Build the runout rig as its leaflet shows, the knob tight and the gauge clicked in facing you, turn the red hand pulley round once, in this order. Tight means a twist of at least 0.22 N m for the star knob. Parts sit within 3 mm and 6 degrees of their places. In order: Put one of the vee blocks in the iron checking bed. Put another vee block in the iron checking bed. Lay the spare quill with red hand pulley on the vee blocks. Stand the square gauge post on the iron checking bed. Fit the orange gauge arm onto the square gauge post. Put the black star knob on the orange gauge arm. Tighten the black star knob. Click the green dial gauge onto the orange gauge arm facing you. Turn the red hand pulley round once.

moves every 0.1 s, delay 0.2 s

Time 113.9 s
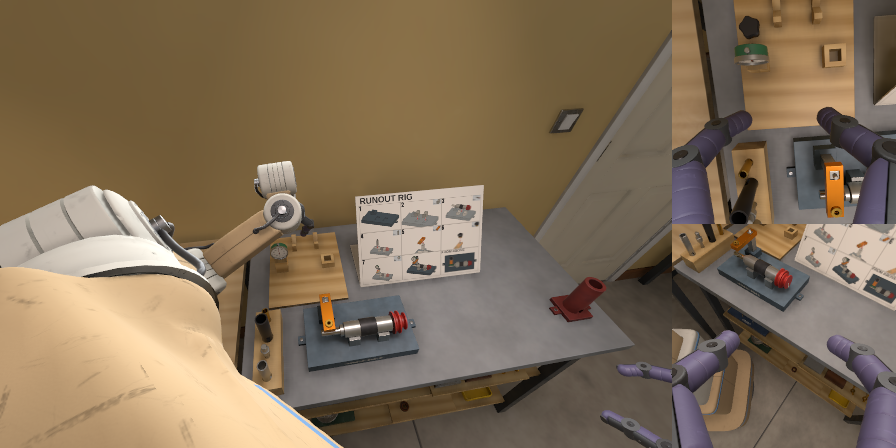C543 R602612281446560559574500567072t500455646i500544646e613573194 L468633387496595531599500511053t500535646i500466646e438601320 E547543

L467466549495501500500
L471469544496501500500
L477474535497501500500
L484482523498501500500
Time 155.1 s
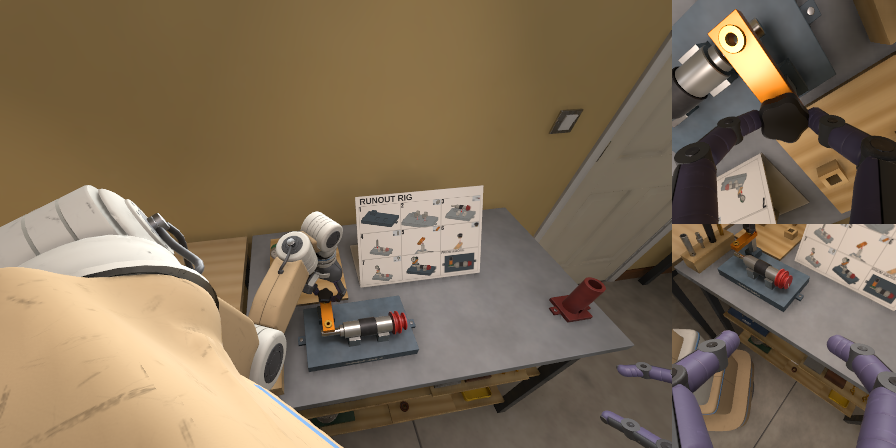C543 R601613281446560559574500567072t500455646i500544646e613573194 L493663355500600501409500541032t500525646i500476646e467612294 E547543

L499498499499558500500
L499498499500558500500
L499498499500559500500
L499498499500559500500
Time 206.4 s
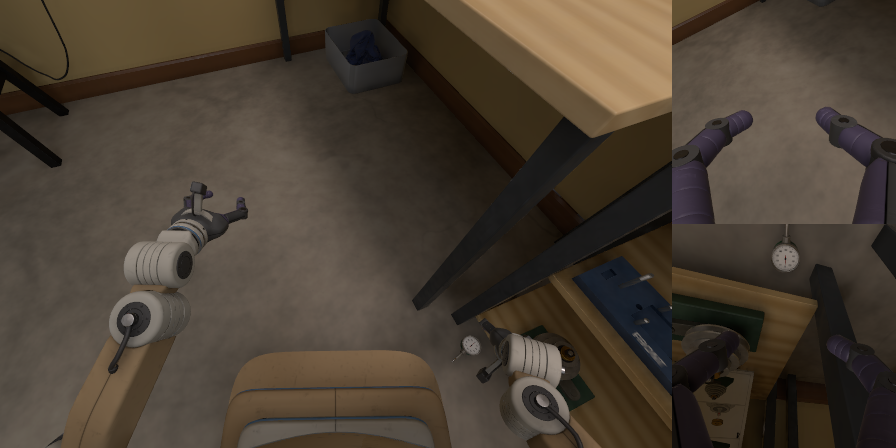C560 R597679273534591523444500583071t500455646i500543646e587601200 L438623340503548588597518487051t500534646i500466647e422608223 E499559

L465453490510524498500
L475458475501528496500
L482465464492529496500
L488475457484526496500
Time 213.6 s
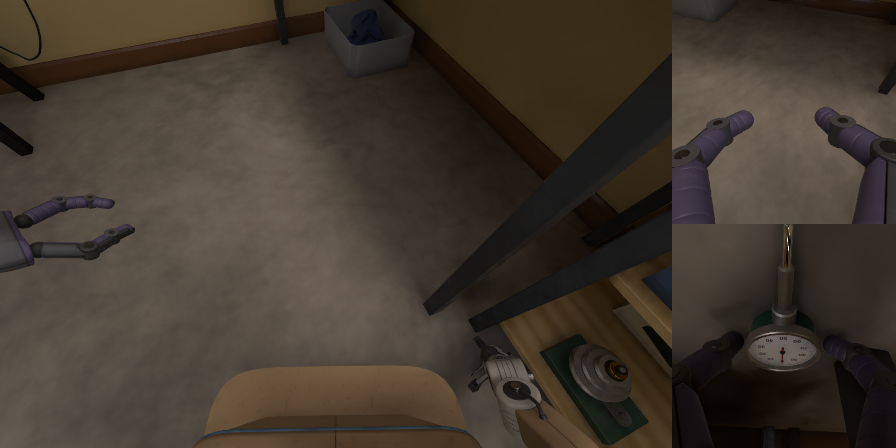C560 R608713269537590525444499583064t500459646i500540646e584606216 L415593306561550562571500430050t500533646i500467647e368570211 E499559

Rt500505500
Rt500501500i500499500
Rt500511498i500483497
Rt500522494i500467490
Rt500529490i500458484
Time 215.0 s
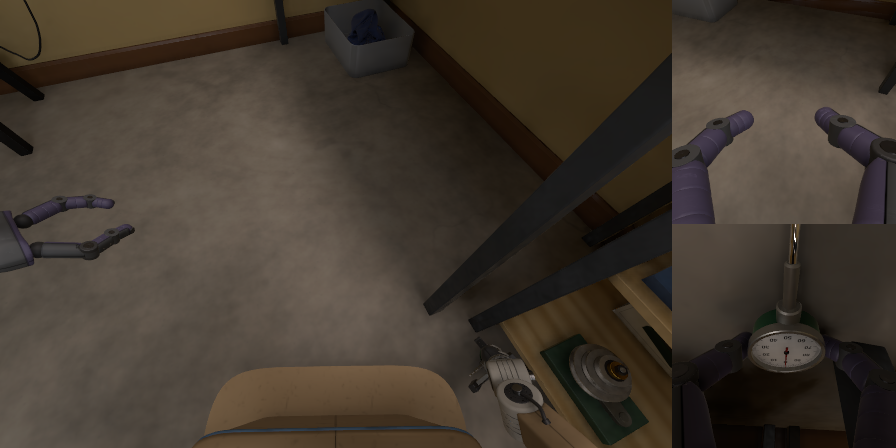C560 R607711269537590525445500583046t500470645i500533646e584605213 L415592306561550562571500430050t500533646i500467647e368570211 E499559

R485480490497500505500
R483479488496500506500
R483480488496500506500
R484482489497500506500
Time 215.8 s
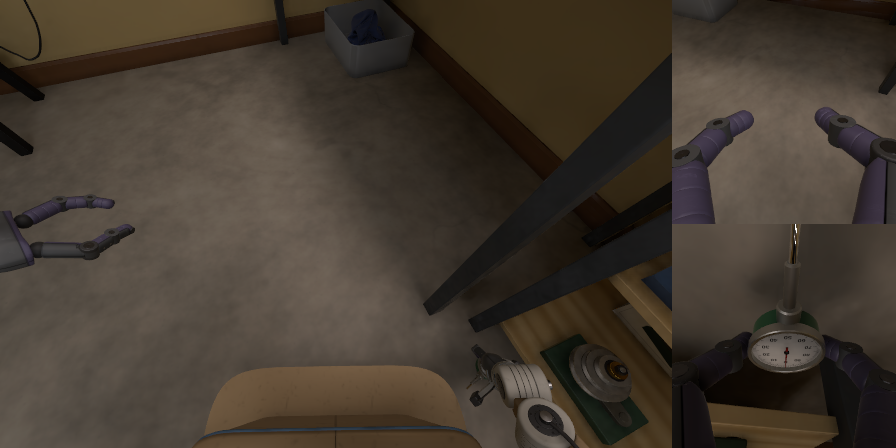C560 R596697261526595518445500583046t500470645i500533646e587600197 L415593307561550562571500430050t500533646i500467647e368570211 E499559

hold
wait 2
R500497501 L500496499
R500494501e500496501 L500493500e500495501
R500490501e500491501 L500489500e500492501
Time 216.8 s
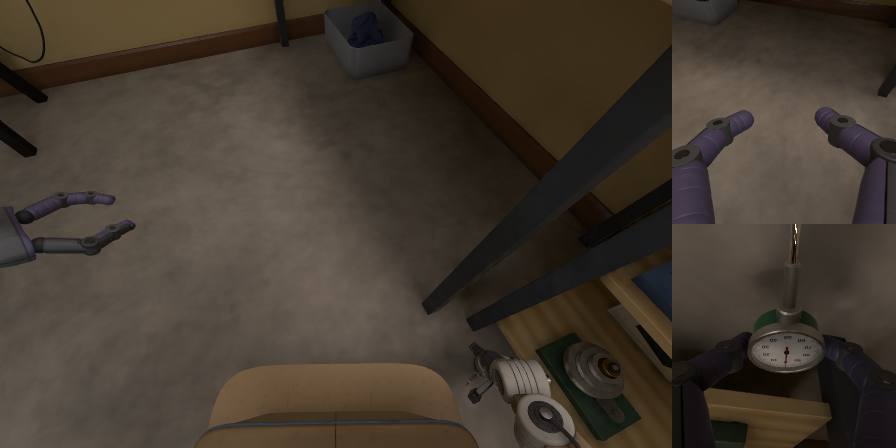C560 R595695263525595517445500583046t500470645i500533646e587601198 L415592308561549562571500430050t500533646i500467647e368571212 E499559

R500475500e502478499 L500473499e499477502
R500472500e503478497 L500471499e498475502
R500473500e502479497 L501473499e498477502
R500474500501500500500e501479498 L501474499e499477502
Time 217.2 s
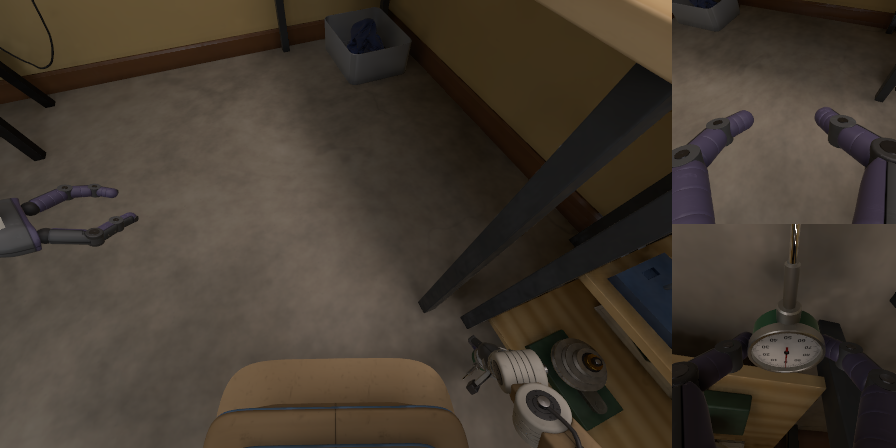C560 R595695267525595517445499584046t500470645i500533646e588603202 L415592312561549562571501430050t500533646i500467647e368572216 E499559

R500477500e500479499 L500476499e500478501
R500478500e500479500 L500477499e500478501
R500477500e500479501 L500477500e500477501
R500477500e500479501 L501477500e500477501
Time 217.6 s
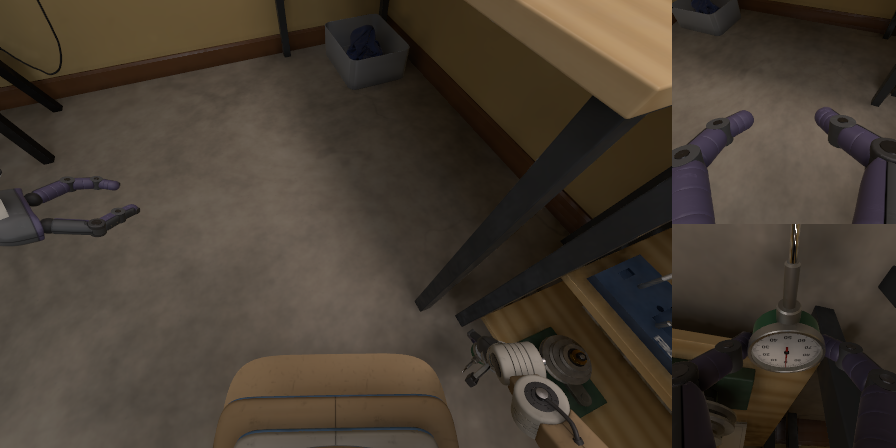C560 R595695270525595518445499584046t500470645i500533646e588603204 L415591315561549562571500430050t500533646i500467647e367572220 E499559

R500476500e500479500 L501475499e500477501
R500475500e501479499 L501475499e500477500
R500476499e501479500 L500476499e500477500
R500478499e500479501 L500478499e500478500
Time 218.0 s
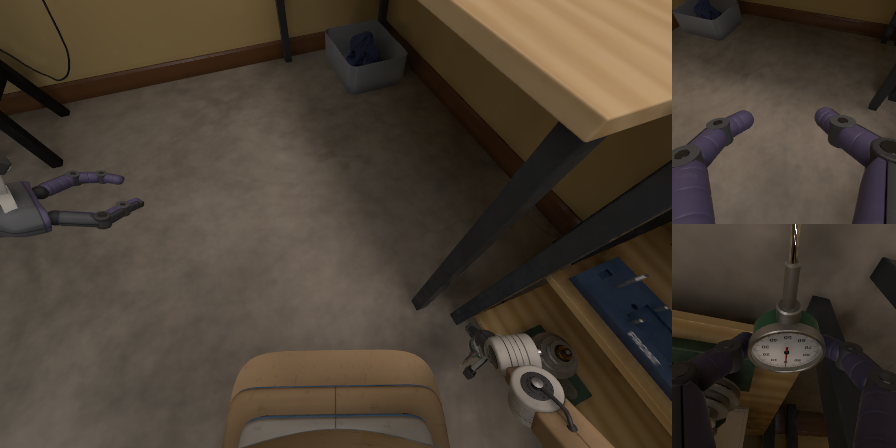C560 R595695273525595518445499584046t500470645i500533646e588603207 L415592318561549562571500430050t500533646i500467647e367572223 E499559

R500477499e500479500 L500476499e500478501
R500476500e500479500 L501475499e500478501
R500478499e500480500 L501477499e500479501
R501479500e500480501 L501478499e500479501
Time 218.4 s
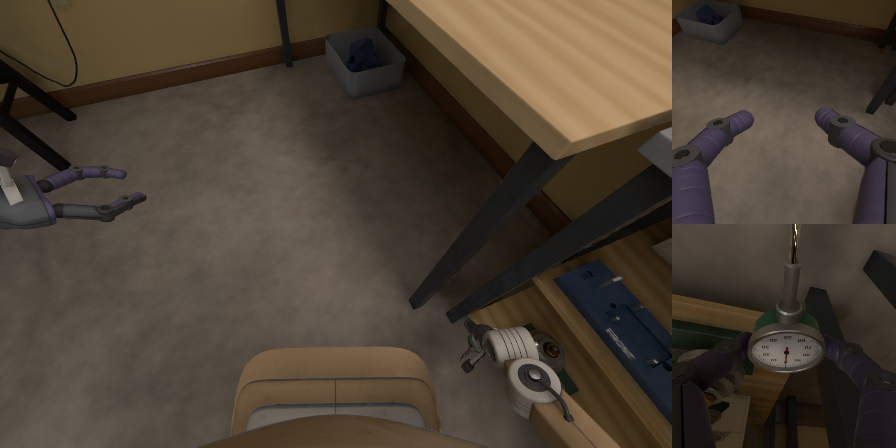C560 R594695277525595518445499584046t500470645i500533646e589605210 L415592322561549562571500430050t500533646i500467647e367573226 E499559

R501477499e500479501 L500477500e500478501
R500478499e499479501 L500478499e500478500
R500476499e500478500 L501476499e500477501
R500476500e500478501 L501476499e500477500
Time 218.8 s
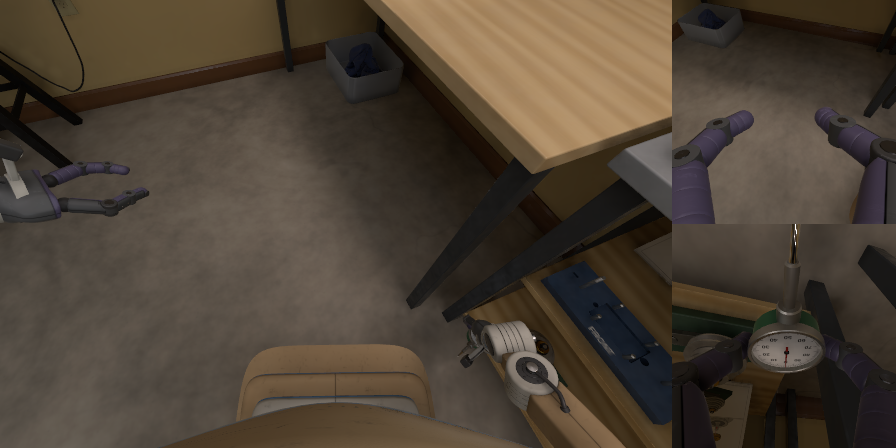C560 R595696279525595518445499584046t500470645i500533646e589605212 L415593324561549562571500430050t500533646i500467647e368573229 E499559

R501476499e500478500 L501476499e500477501
R500477499e500479500 L500477499e500478501
R500477499499500500500e500479501 L500476499e500478501
R500479499e500480501 L501478499e500479501
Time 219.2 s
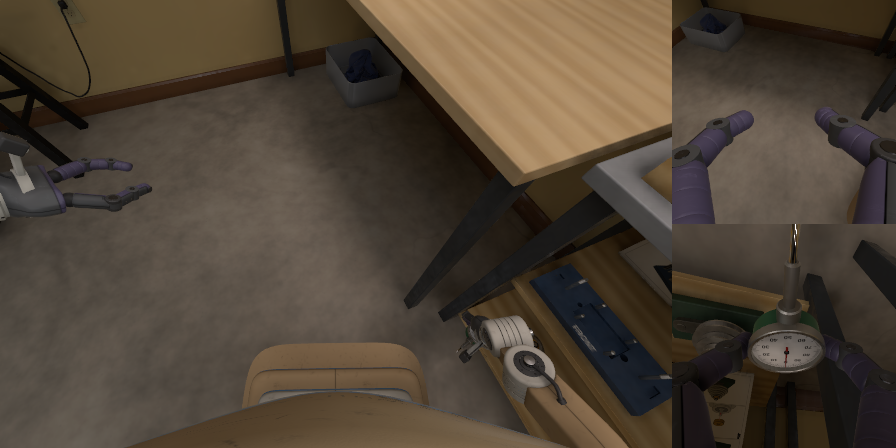C560 R594696282525595518445499584046t500470645i500533646e589606214 L415593327561549562571500430050t500533646i500467647e368574231 E499559

R500478500e500480501 L501478499e500479501
R500478499e500479499 L500478499e500479501
R500478500e500479500 L500478499e501479501
R500478500e500479500 L501477499e501479501
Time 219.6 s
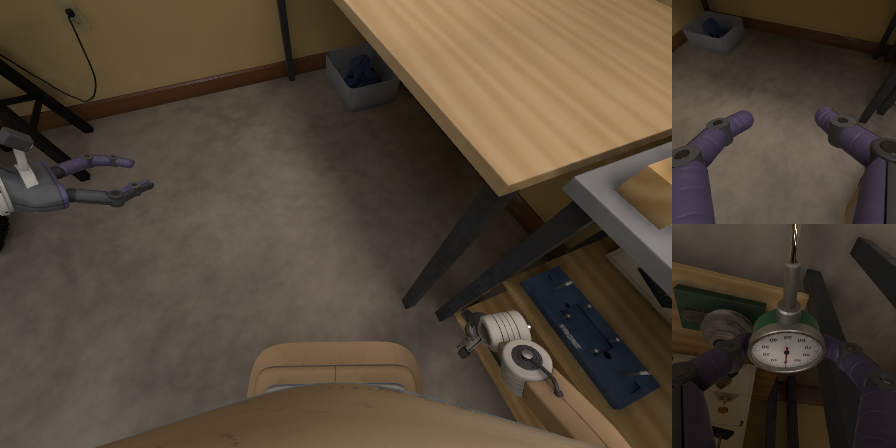C560 R594696283525595517445500584046t500470645i500533646e589605216 L415593328561549562571500430050t500533646i500467647e368572233 E499559

R500477500e500479500 L501477499e500479501
R501477499e500478499 L501476499e500477501
R501478499e500478500 L501478499e500478501
R500478499e500479500 L501478499e501478501
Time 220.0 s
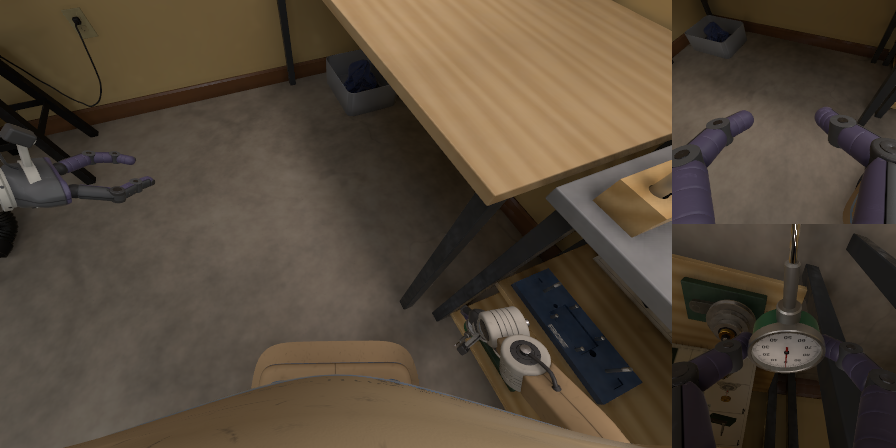C560 R594696285525595517445499584046t500470645i500533646e589606218 L415593331561549562571500430050t500533646i500467647e368574235 E499559

R500477499e501479500 L500477499e501479501
R500478499e501479500 L500478499e501479501
R500478499e500479500 L501478499e500478501
R500479499e500479500 L501478499e500479501
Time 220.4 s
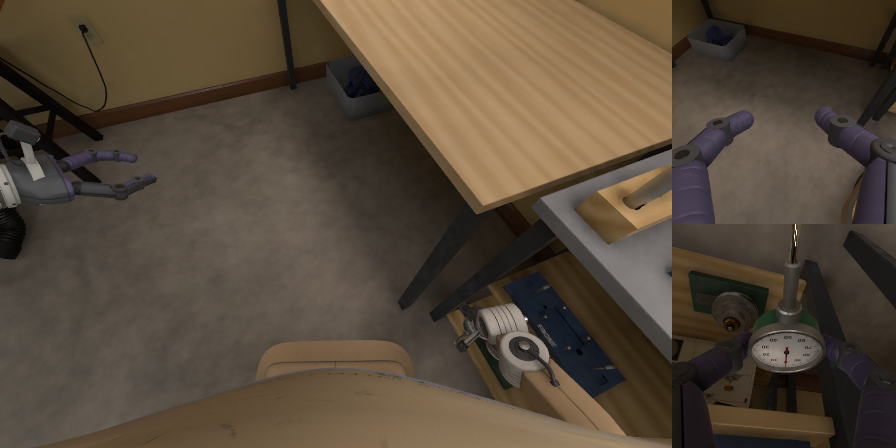C560 R594697287525595517445500584046t500470645i500533646e589605220 L415593332561549562571500430050t500533646i500467647e368573237 E499559

R501478499e501479500 L501477499e500478502
R501478499e501479501 L501478499e501479502
R500481499e499479502 L501482499e502481501
R500484499e498480504 L501485499e502482500
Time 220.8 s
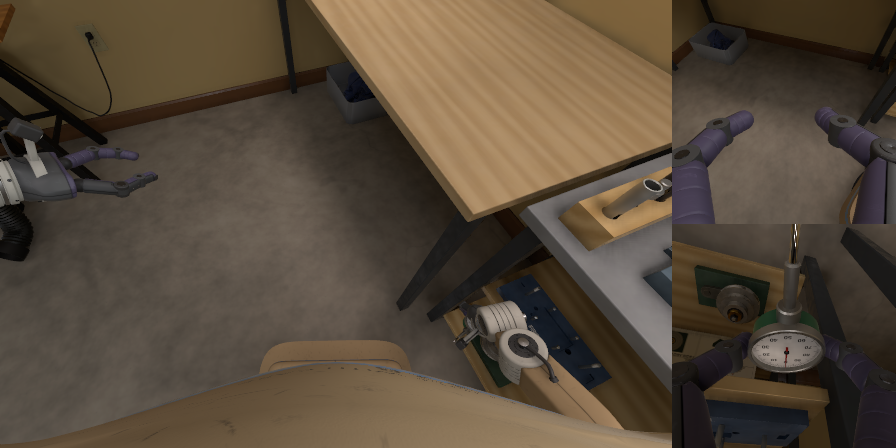C560 R594697288525595517445499584046t500470645i500533646e589605221 L415594333561549562571500430050t500533646i500467647e368573238 E499559

R500488499e499485503 L501488499e501486500
R500492499e501492502 L500491499e500492501
Re501497501 L500495499499500500500
hold
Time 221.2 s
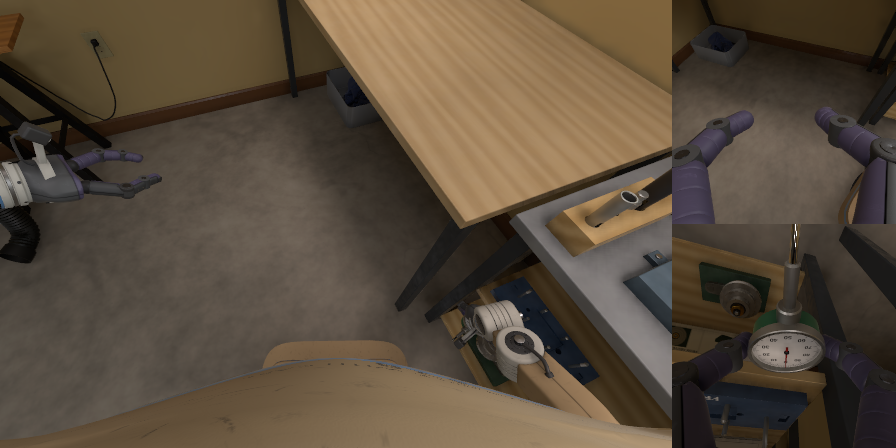C560 R594699289525595517445500584046t500470645i500533646e589606223 L415596335561549562571500430050t500533646i500467647e369574239 E499559

hold
hold
R493491498500493500500
R485483496500486500500
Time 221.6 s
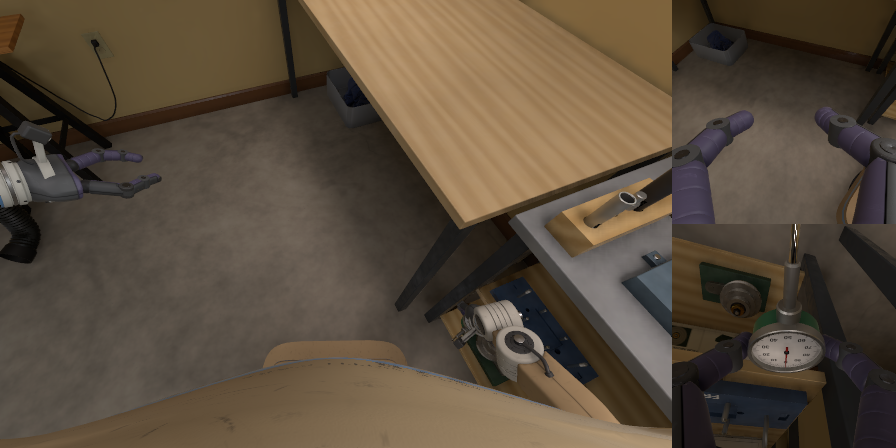C560 R594699289525595517445500584046t500470645i500533646e589606223 L415596335561550562571500430050t500533646i500467647e369574239 E499559

R477476494500478500500
R472473493500474500500
R469470492500471500500
R468469493501470500500 L501498499
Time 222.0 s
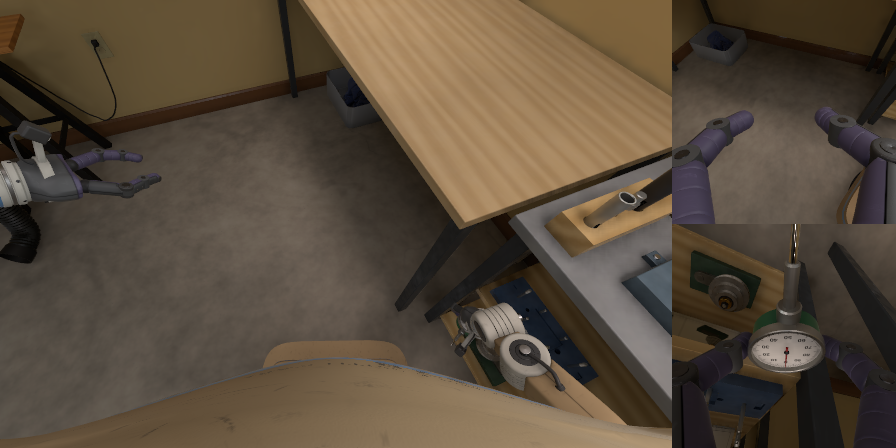C560 R589694288522595521432500573046t500470645i500533646e593604219 L415596335561550562571500430050t500533646i500467647e369574239 E499559

R469468496502470500500
R469468498503471501500
R469466503505472501500
R470464506506472501500
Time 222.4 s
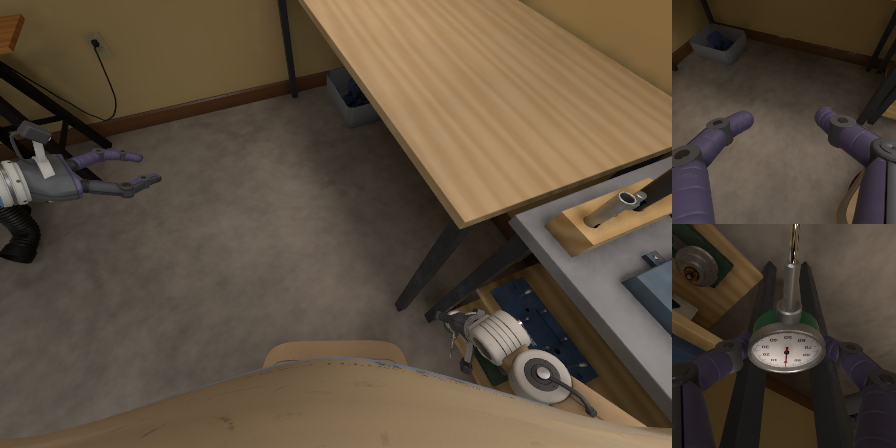C560 R574680285511595530406500534046t500470645i500533646e603599217 L415596335561550562571500430050t500533646i500467647e369574239 E499559

R470462510508472501500
R471461513509472502500
R470460515510472503500
R470459517510472503500
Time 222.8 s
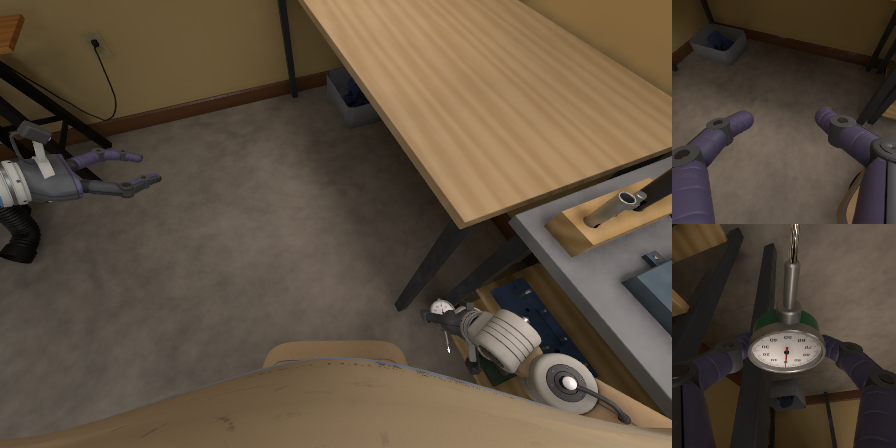C560 R561665289496591540400497495046t500470645i500533646e611595220 L415596335561550562571500430050t500533646i500467647e369574239 E499559

R471459519510473503500t500527491i500457482
R473459521509475504500
R476460524508478504500
R479460527507480504500
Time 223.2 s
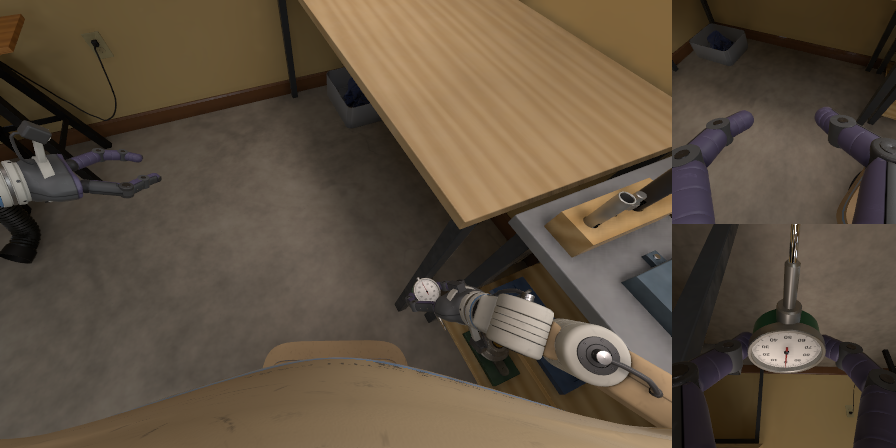C560 R548649297476585547410498457046t500470645i500533646e616593227 L415596335561550562571500430050t500533646i500467647e369574239 E499559

R481461531507482505500
R484462533506485505500
R486462535505487505500
R487463534504489505500
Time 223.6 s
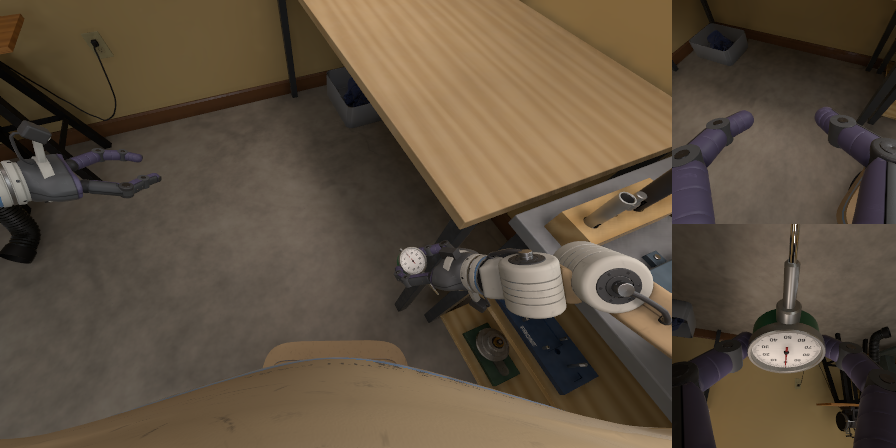C560 R539633308458577548425500434046t500470645i500533646e618590247 L415596335561550562571500430050t500533646i500467647e369574239 E499559

R489470529503491504500
R492477521503494504500
R496486511502496502500
hold
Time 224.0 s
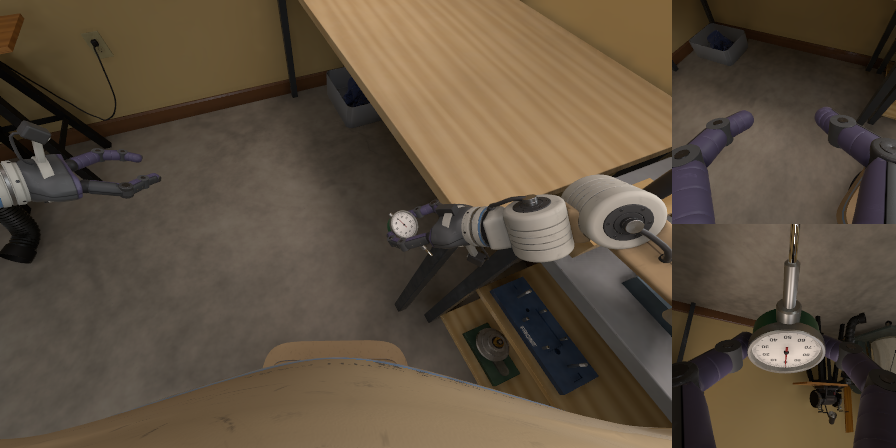C560 R534620321447572545435500424046t500470645i500533646e616585262 L415596334561550562571500430050t500533646i500467647e369574239 E499559

hold
hold
R501497500 L501497499
R501493500e499495500 L501493499e501496501
R501486500e500488500 L501486499e501489501
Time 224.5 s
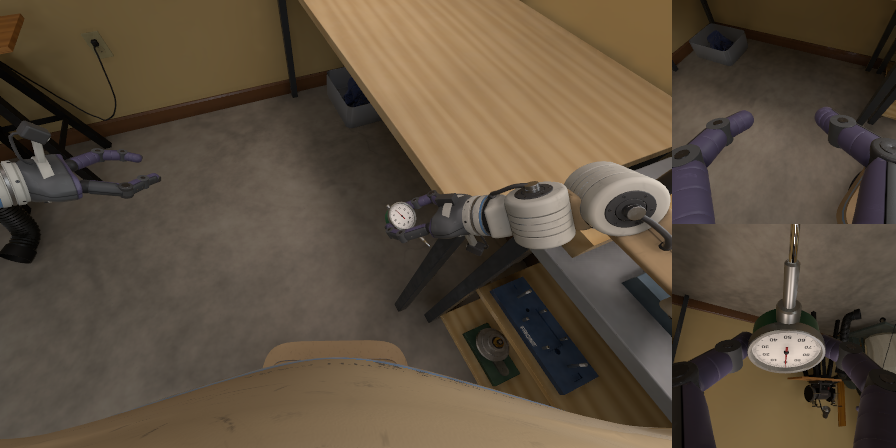C560 R533618323445571544437500422046t500470645i500533646e616584265 L415596334561550562571500430050t500533646i500467647e369574239 E499559

R501480499e501480500 L501480499e501482501
R501476499e502475502 L500476498e500478501
R501471499e501472504 L500471499e499475502
R501470499e501472504 L501470499e499475502
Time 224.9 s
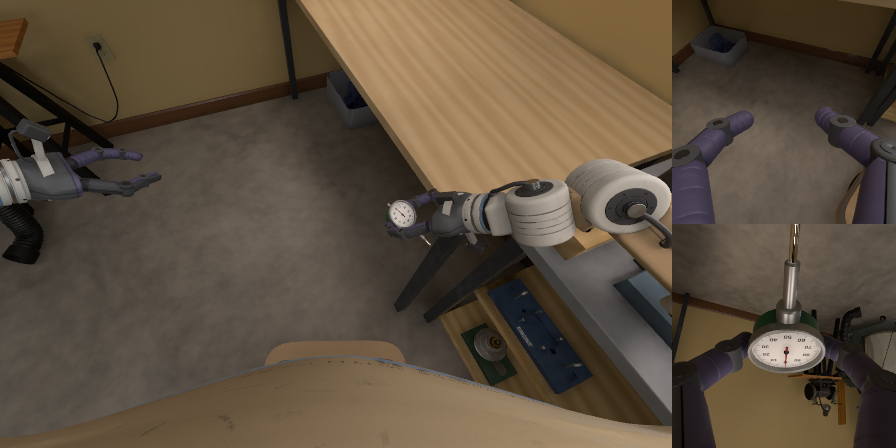C560 R533617324445571544437500422046t500470645i500533646e616585266 L415595335561550562571500430050t500533646i500467647e369575239 E499559

R500473499e501474502 L501472499e500476502
R500476499e501475500 L501475499e500477501
R501477499e500477500 L501477499e501478501
R501476499e501476500 L501476499e500478501
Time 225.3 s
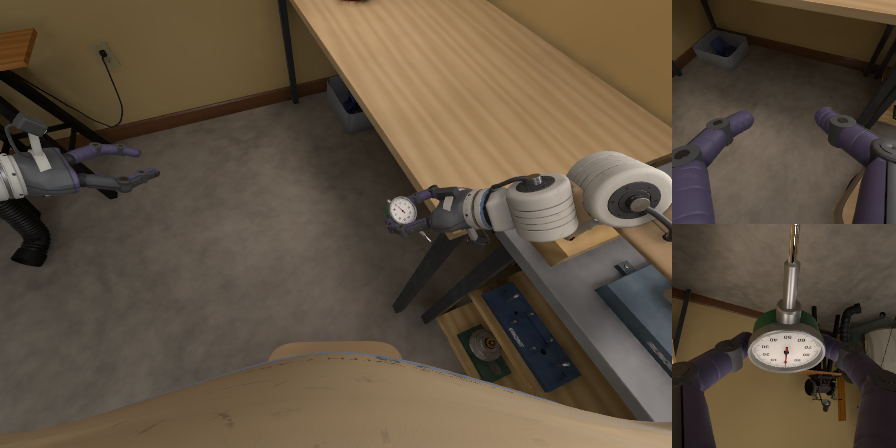C560 R533616325445571545437500422046t500470645i500533646e616583268 L415594336561550562571500430050t500533646i500467647e369574241 E499559

R501476499e501476500 L501476499e500478501
R501476499e501477500 L500476499e500478501
R501476499e500476500 L500476499e500478501
R501477499e500477500 L501476498e501478500
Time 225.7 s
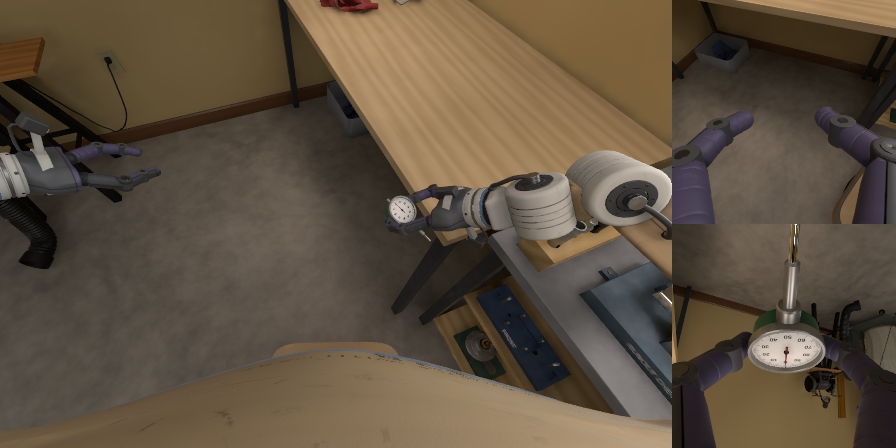C560 R533616325445571545437500422046t500470645i500533646e616583268 L415594337561550562571500430050t500533646i500467647e369574241 E499559

R501477499e500477500 L501477498e500478501
R501476498e500477500 L501476499e500478501
R501475499e501476501 L501475499e500477501
R501477499e501476501 L501477499e500478501
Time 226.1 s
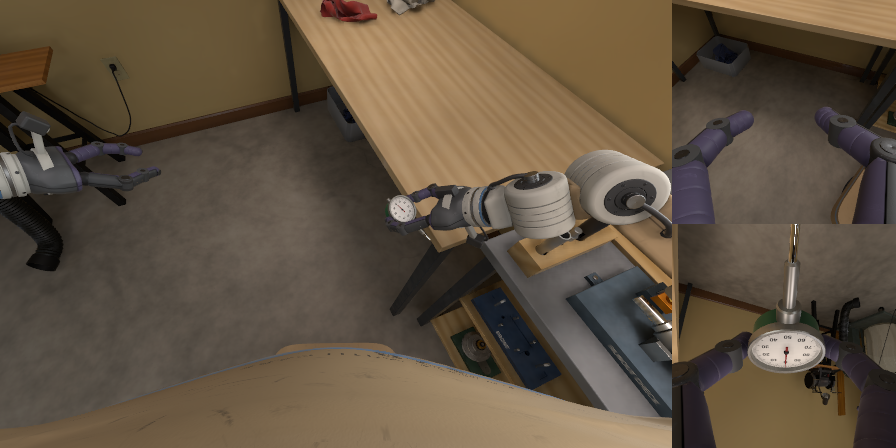C560 R533616326445571544437500422046t500470645i500533646e617582269 L415594337561550562571500430050t500533646i500467647e369574242 E499559

R501479499e500478500 L501479499e501479501
R500482499e500480497 L501482499e502481500
R500488499e500486497 L501488498e502487500
Re500494499
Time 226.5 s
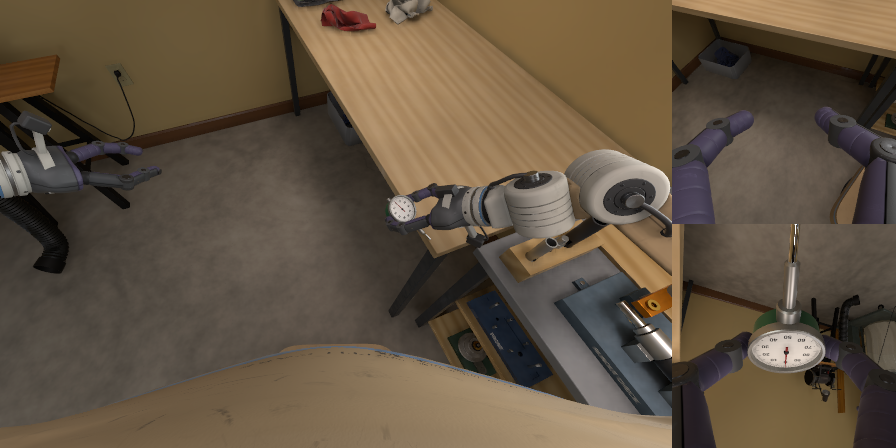C560 R533616326445571544437500422046t500470645i500533646e617581269 L415594337561550562571500430050t500533646i500467647e369573242 E499559

hold
hold
hold
hold
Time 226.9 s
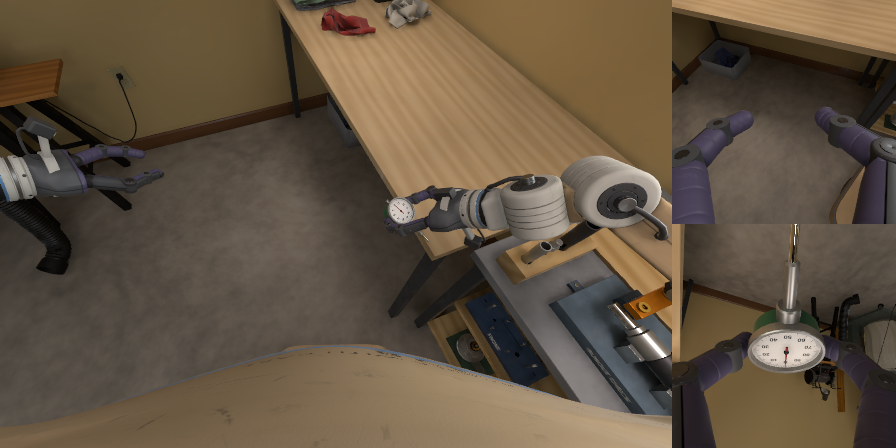C560 R533618326445571544437500422046t500470645i500533646e617581268 L415596337561550562571500430050t500533646i500467647e369574242 E499559

B498497495
B495490483
B489480467
B484470452
B479463440
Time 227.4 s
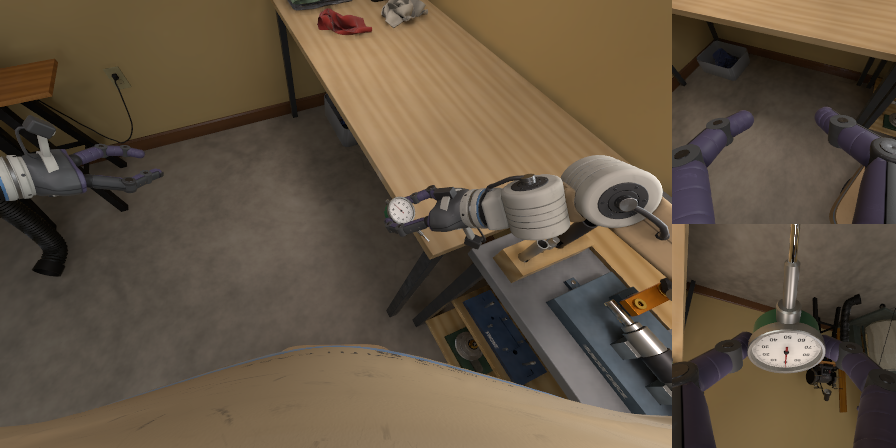C560 R533618326445571544437500422046t500470645i500533646e619581266 L415596337561550562571500430050t500533646i500467647e371574242 E499559

B476458431
B474454425
B473453424
B473454425
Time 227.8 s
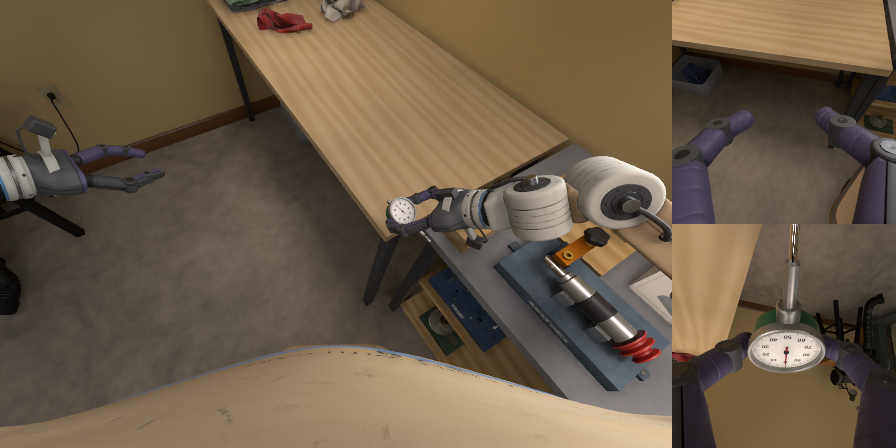C560 R533618326445571544437500422046t500470645i500533646e618581267 L416596337561550562571500430050t500533646i500467647e370574241 E499559

B476459433
B481465444
B486473456
B491482471
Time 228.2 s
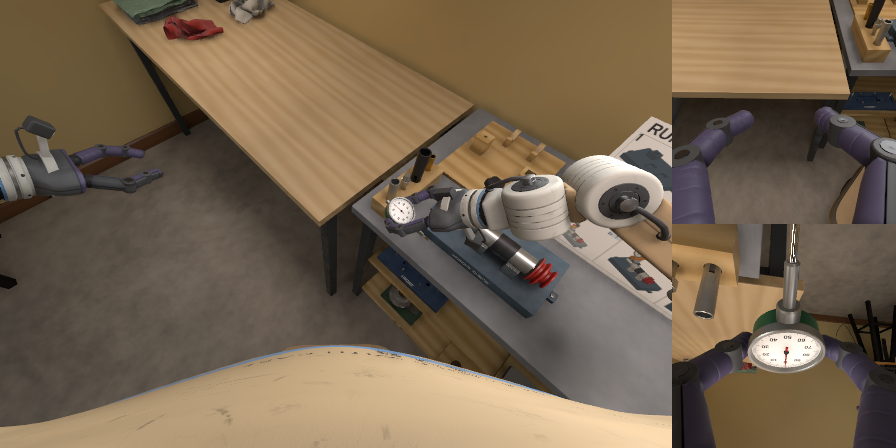C560 R532618326445571544437500422046t500470645i500533646e616581268 L415596337561550562571500430050t500533646i500467647e368574242 E499559

B496492487
B499492488
B500484477
B499473462
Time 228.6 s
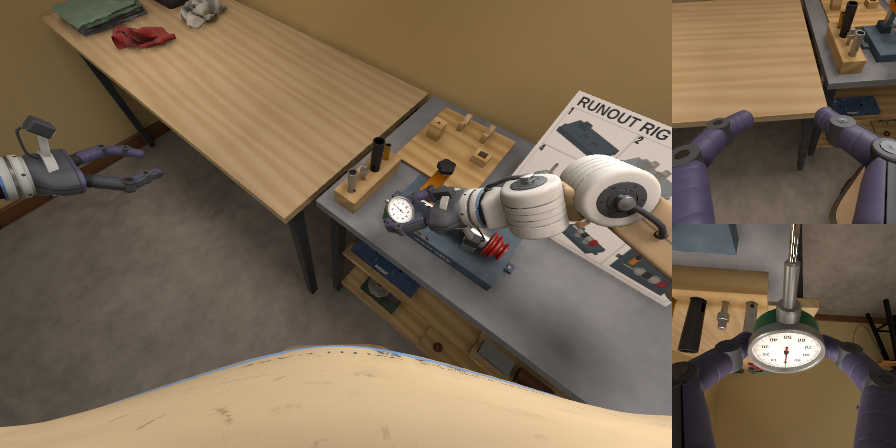C560 R532618326445571544437500422046t500470645i500533646e615581269 L414596338561550562571500430050t500533646i500467647e368574242 E499559

R507499498 B498463448
B498454436
B497449429
B496446424
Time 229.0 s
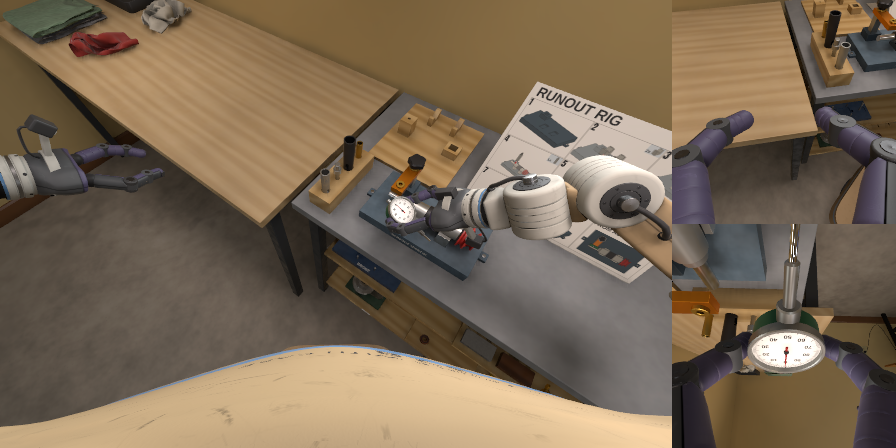C560 R534618326445571544437500422046t500470645i500533646e619581267 L416596337561550562571499430050t500533646i500467647e371574242 E499559

B496447425
B497450429
B498457439
B499465451
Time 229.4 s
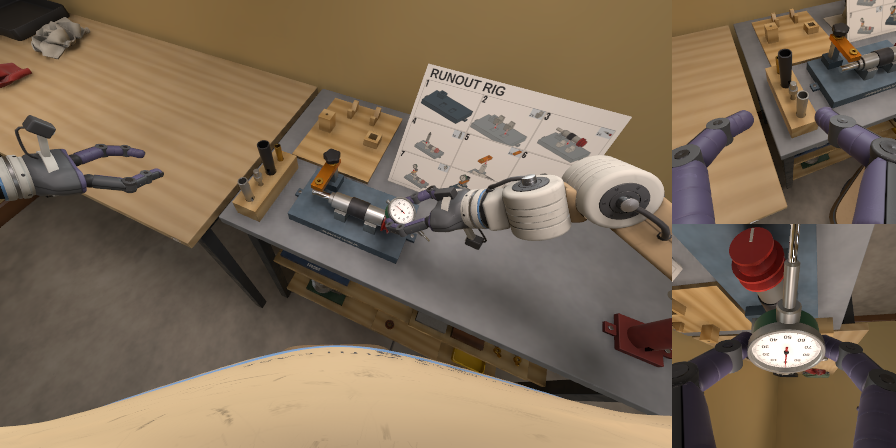C560 R533618326445571544437500422046t500470645i500533646e621581264 L415596337561550562571500430050t500533646i500467647e373574245 E499559

B499476466
B499487482
hold
hold
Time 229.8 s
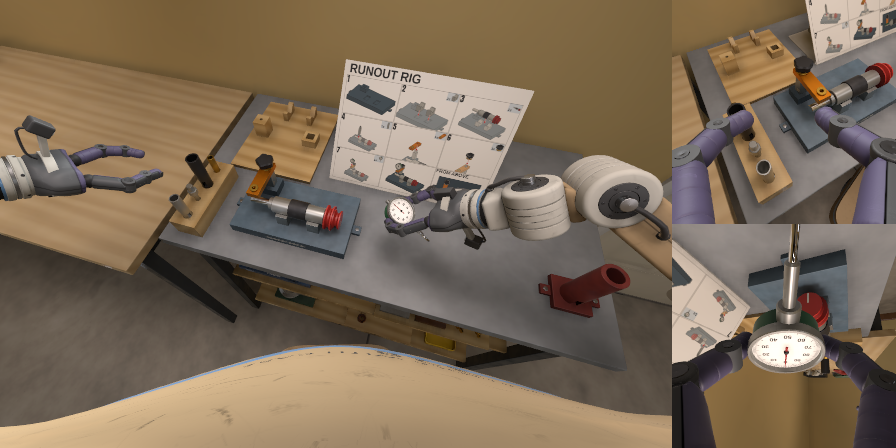C560 R532618326445571544437500422046t500470645i500533646e615581268 L414596337561550562571500430050t500533646i500467647e368574241 E499559

hold
hold
hold
hold
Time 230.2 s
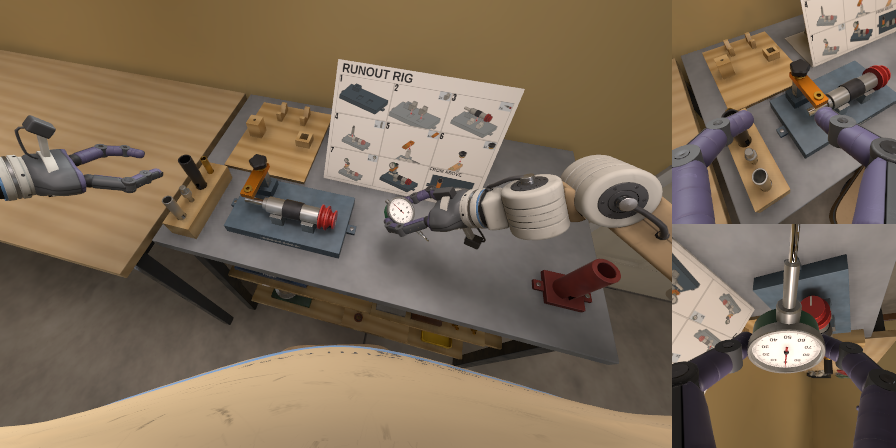C560 R533618326445571544437500422046t500470645i500533646e617581268 L415596337561550562571500430050t500533646i500467647e370574242 E499559

hold
R501504497499494498500
R501509496498487496500
R501514496497481495500
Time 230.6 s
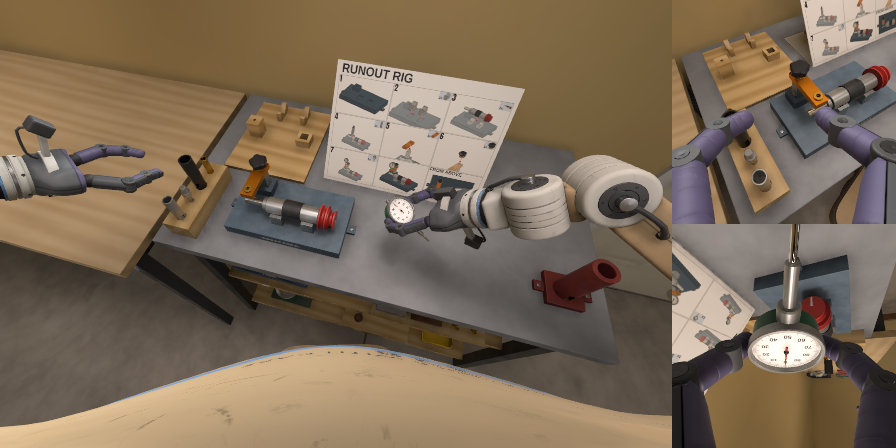C560 R533618326445571544437500422046t500470645i500533646e617581268 L415596337561550562571500430050t500533646i500467647e369574242 E499559

R502518495496477494500
R502520494496474493500
R501520493496474492500e486489525
R501520493497475492500e485486527
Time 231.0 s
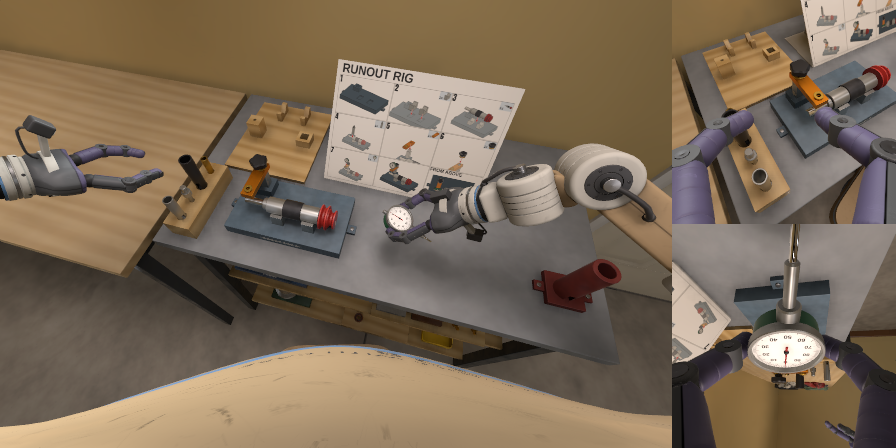C560 R533624324441576528457500409046t500470645i500533646e615579272 L415596337561550562571500430050t500533646i500467647e369574242 E499559

R501520493498474491500e483483529
R501520493499474491500e480482530
R500520494500475491500e478482528
R499524493501476492500e474485526
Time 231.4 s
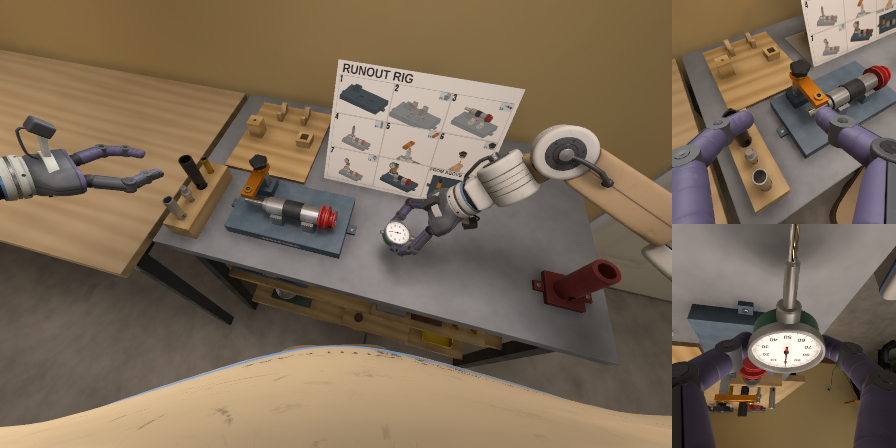C560 R533633321443582505489499401046t500470645i500533646e610575282 L415596337561550562571500430050t500533646i500467647e369574242 E499559

R497526492501478492500e471489522
R494526492501485494500e473497515
R493522494501493497500
R495514495
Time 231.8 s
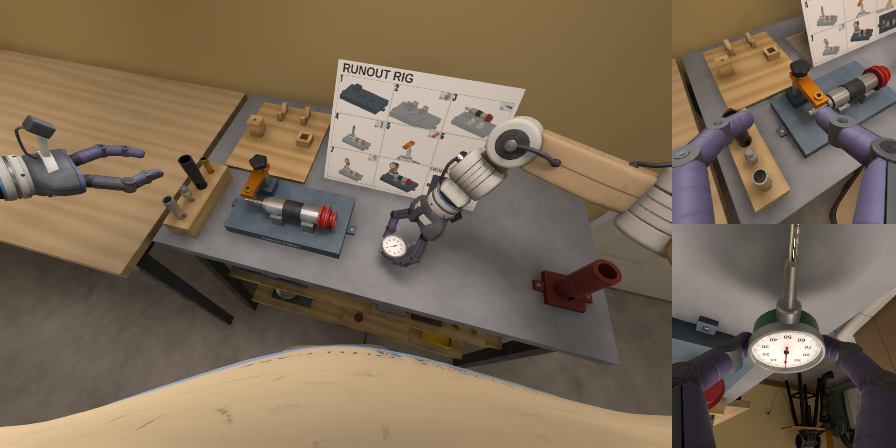C560 R532644318456589485527498404046t500470645i500533646e600569292 L415596337561550562571500430050t500533646i500467647e369574241 E499559

hold
R501499499500500500500
R501498499
hold
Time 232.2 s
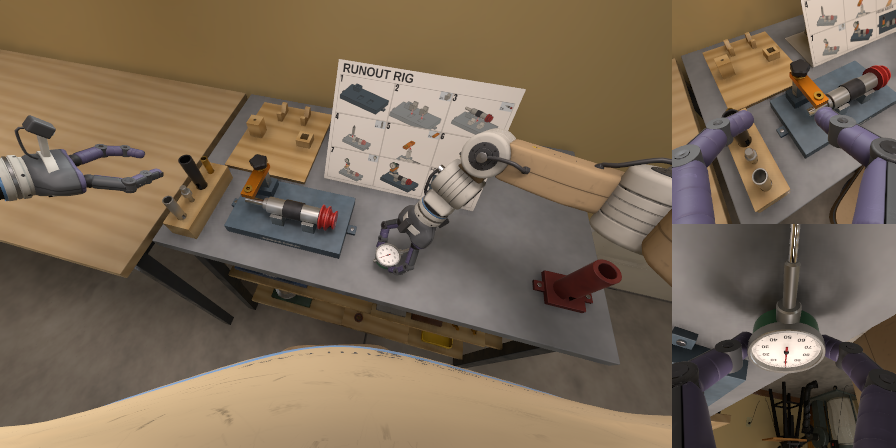C560 R530651316460590483533497406046t500470645i500533646e595570293 L415596337561550562571500430050t500533646i500467647e370574241 E499559

R500499499
R501504499501500499500
R501510499501500498500
R501512499501500498500
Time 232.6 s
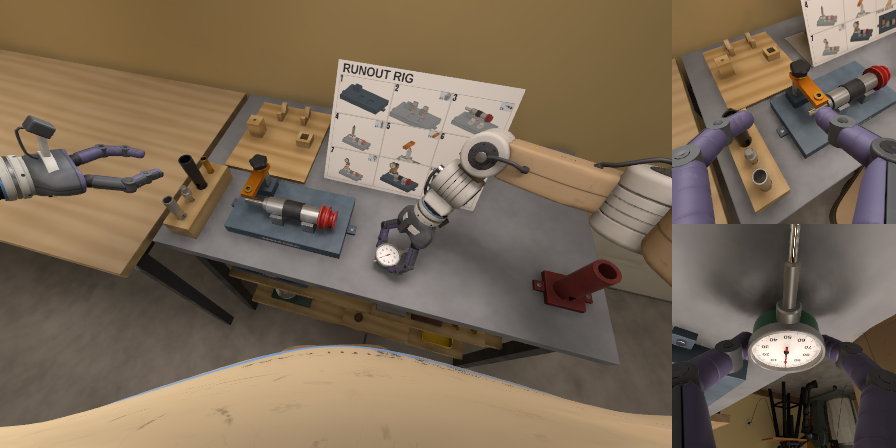C560 R530651316460590483533497406046t500470645i500533646e595570294 L415596337561550562571500430050t500533646i500467647e369574241 E499559

R501511499
R501509499501500499500
R501507498
R501503499
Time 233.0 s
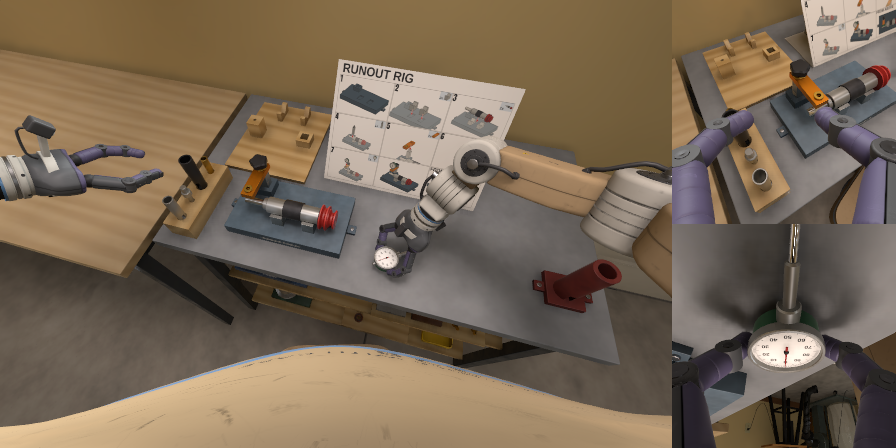C560 R530656317462591484534497406046t500470645i500533646e593572293 L415596337561550562571500430050t500533646i500467647e370574241 E499559

hold
hold
hold
R501500498t500514497i500476494
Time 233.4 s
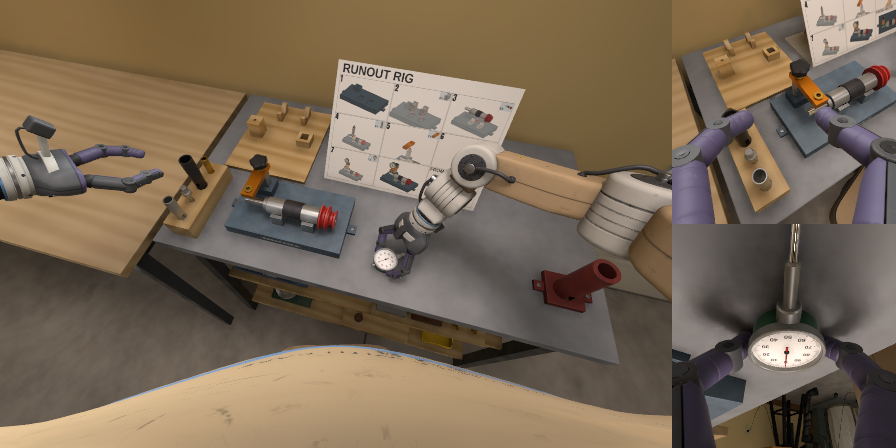C560 R530657317462591485534498406046t500470645i500533646e593573294 L415596337561550562571500430050t500533646i500467647e370574242 E499559

R500498498t500499500i500499500
Rt500498500i500502500
Rt500496500i500503500
Rt500489500i500509500
Rt500486501i500511500
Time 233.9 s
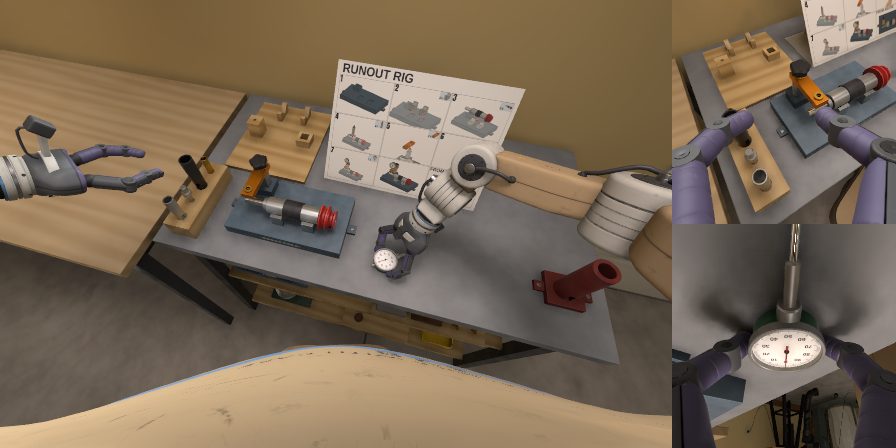C560 R530657317462591485534498406050t500468645i500535646e592573293 L415596337561550562571500430050t500533646i500467647e369574242 E499559

Rt500486501i500507500
Rt500491500
R502499499
R502499498t500499500
